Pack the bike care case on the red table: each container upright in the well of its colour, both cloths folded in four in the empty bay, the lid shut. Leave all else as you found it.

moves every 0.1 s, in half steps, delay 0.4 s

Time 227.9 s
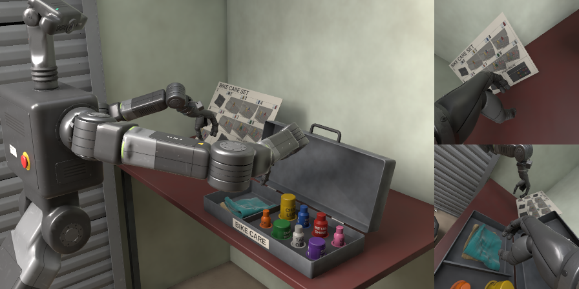C520 R530647586489597520457477587030t515524624i524569626m506570625r490541566l478539560e506598493 L488644678510599510429514431046t515483624i524423625m506423625r490460566l479461560e390620665

R496496516500498500500 B499500492
R498500510500498500500 B499500495
R498498506500498500500 B499500497
hold
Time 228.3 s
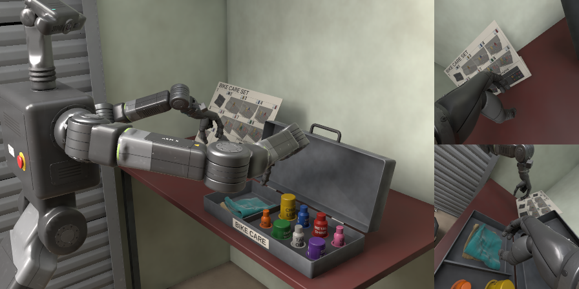C520 R530647585489597520457477587030t515524624i524569626m506570625r490541566l478539560e504598494 L493644672510599509426514434046t515483624i524423625m506423625r490460566l479461560e393620664

hold
hold
hold
R502482498500508500500t500499500i500501500m500501500
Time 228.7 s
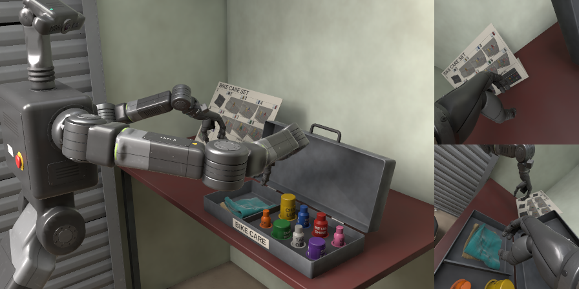C520 R530647585490597520457478587030t515524624i524569626m506570625r490541566l478539560e503598494 L495644670510599509425514435046t515483624i524423625m506423625r490460566l479461560e395620664

R506464498500516500500
R512444496500526498500
R516434498498534498500
R522430498498538498500
R524432498498536500500
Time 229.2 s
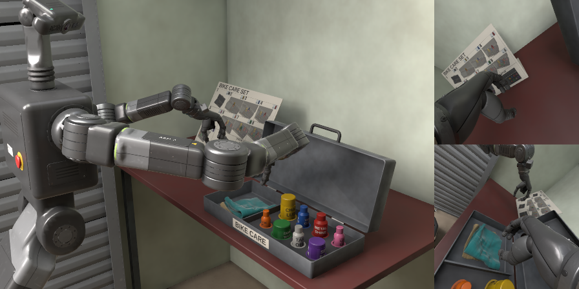C520 R530647585490597520457478588030t515524624i524569626m506570625r490541566l478539560e503597493 L494644670511599509425514435046t515483624i524423625m506423625r490460566l479461560e395620664

R526434498498536500500e496462484
R530436500498538500500e496460488
R534438502498536500500e498464498
R536438504498536500500
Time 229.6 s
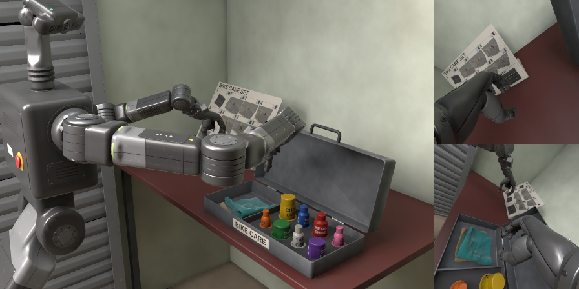C520 R534633584496598521480479596032t515523624i524570626m506571625r490541566l478539560e502592488 L494644670511599509425514435046t515483624i524423625m506423625r490460566l479461560e395620664

R540438506498538498500
R540442506498536500500
R542446508498536500500
R544454508496538500500
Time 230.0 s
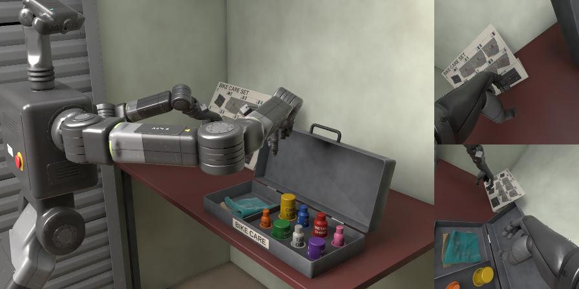C520 R541622584500598520503480598032t515523624i524570626m506571625r490541566l478539560e502584485 L494644670510599509425514435046t515483624i524423625m506423625r490460566l479461560e395620664

R546462512496538500500
R546468514498536500500
R546476516496536502500e504472548
R550478518496536502500e502468556
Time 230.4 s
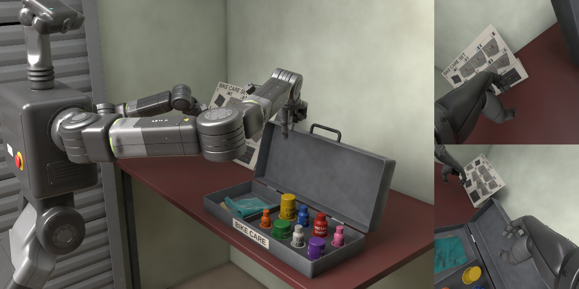C520 R551608585506598518532482593032t515523624i524570626m506571625r490541566l478539560e502577489 L494644670511599509425514435046t515483624i524423625m506423625r490460566l479461560e395620664

R554480522496536502500
R558486528496536502500
R556502530496530502500
R552518530496522502500
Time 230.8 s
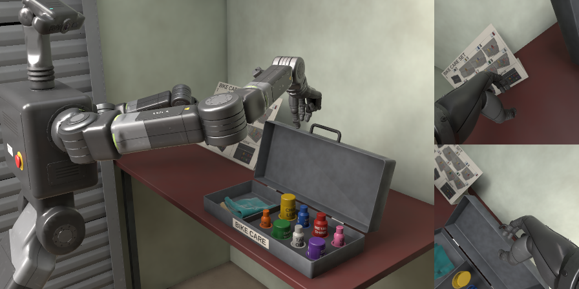C520 R562602588508599513556485581032t515523624i524570626m506571625r490541566l478539560e503571497 L494644670511599509425514435046t515483624i524423625m506423625r490460566l479461560e395620664

R538524524498514500500
R522520516498508500500
R508512506
R500504502
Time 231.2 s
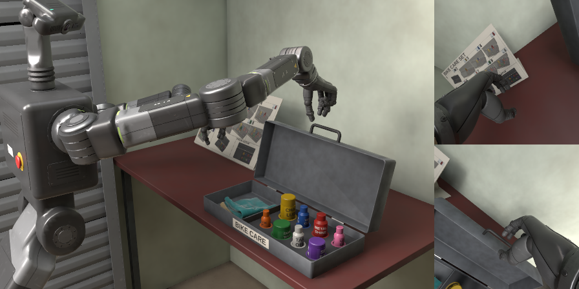C520 R575600593508599508575488565032t515523624i524570626m506571625r490541566l478539560e503567513 L494644670511599509425514435046t515483624i524423625m506423625r490460566l479461560e395620664

R498500500
hold
hold
hold
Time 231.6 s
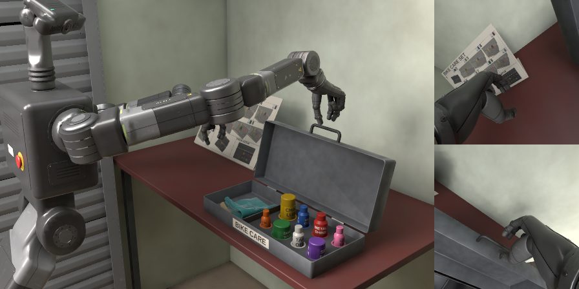C520 R581604597508600506580490559032t515523624i524570626m506571625r490541566l478539560e502570525 L494644670511599509425514435046t515483624i524423625m506423625r490460566l479461560e395620664

R498502500
R498508500
R498514500
R498520500
R498522500
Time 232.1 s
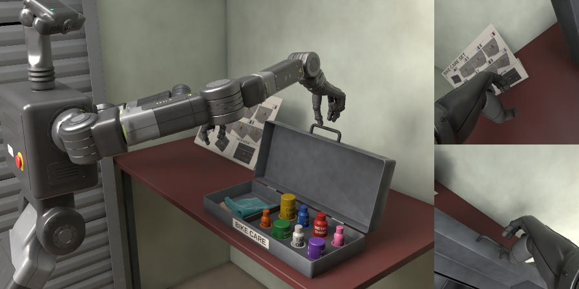C520 R581605597508599506580490559032t515523624i524570626m506571625r490541566l478539560e503570525 L494644670511599509425514435046t515483624i524423625m506423625r490460566l479461560e395621664

R498522502
R498514502
R498508500
hold
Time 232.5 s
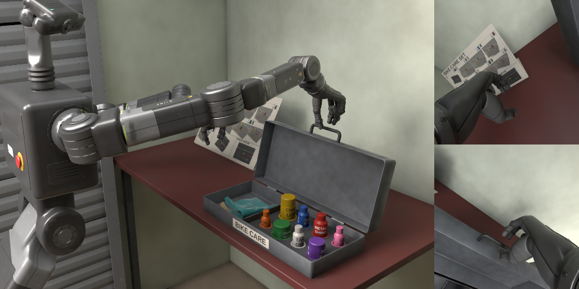C520 R581608597508599506580490560032t515523624i524570626m506571625r490541566l478539560e503572525 L494644670511599509425514435046t515483624i524423625m506423625r490460566l479461560e395621664

R496500498
hold
hold
hold
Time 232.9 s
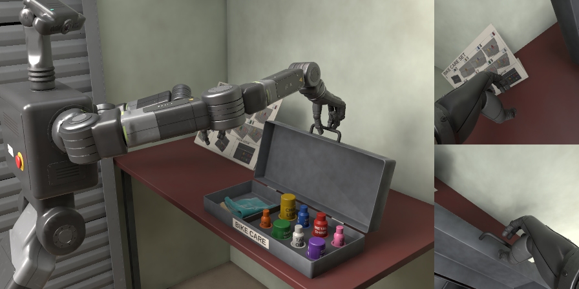C520 R582612598508599506580490560032t515523624i524570626m506571625r490541566l478539560e503574525 L494644670511599509425514435046t515483624i524423625m506423625r490460566l479461560e395621664

hold
hold
R496496498
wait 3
Rt500505500i500494500m500495500
hold
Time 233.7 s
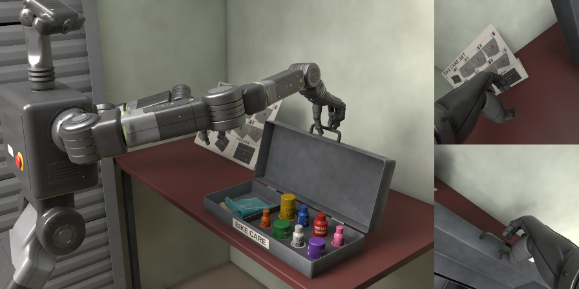C520 R582612598508599506580490560032t515523624i524570626m506571625r490541566l478539560e503574524 L494644670511599509425514435046t515483624i524423625m506423625r490460566l479461560e395621664

Rt500505500i500494500m500495500
Rt500504500i500494500m500495500
Rt500504500i500494500m500495500
Rt500504500i500494500m500495500
Rt500504500i500494500m500495500
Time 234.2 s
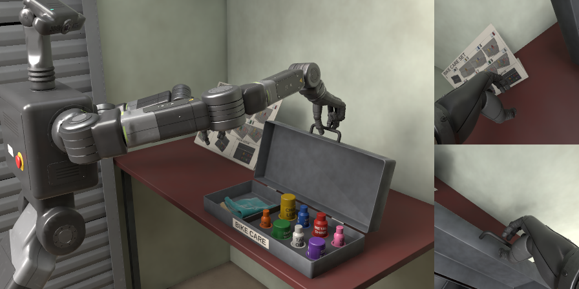C520 R582612597508599506580490560023t515527624i524565626m506566625r490541566l478539560e503574524 L494644670511599509425514435046t515483624i524423625m506423625r490460566l479461560e395621664

Rt500504500i500494500m500495500
Rt500504500i500493499m500495500
Rt500505500i500498499m500495500
Rt500503500m500495500
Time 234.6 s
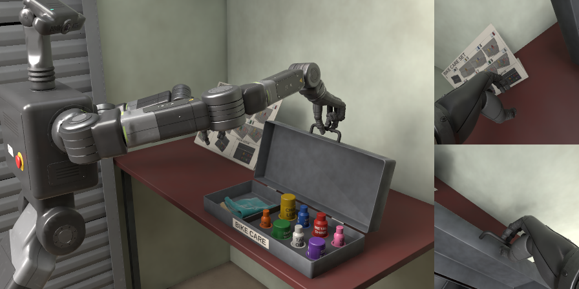C520 R582612597508599506580490560012t515532624i524558626m506560625r490541566l478539560e503574524 L494644670511599509425514435046t515483624i524423625m506423625r490460566l479461560e395621664

Rt500504499i499496499m500498499
Rt501512496i498491498m499496497r500500498l501500498
Rt502519493i497487496m499492495r500500497
Rt502521492i496487495m499491495l501500497
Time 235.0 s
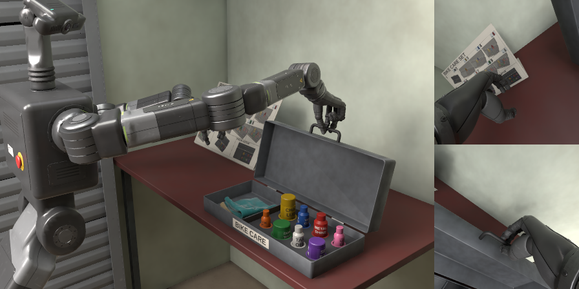C520 R582612598508599506580490559004t515535625i525554626m507555626r490541566l478539560e503574524 L494644670511599509425514435046t515483624i524423625m506423625r490460566l479461560e395621664

Rt502521491i496487494m499491495r500500497
Ri496487495r500500497l501500498
Rm500492496l500500498
Rm500492496r500500497l500500498
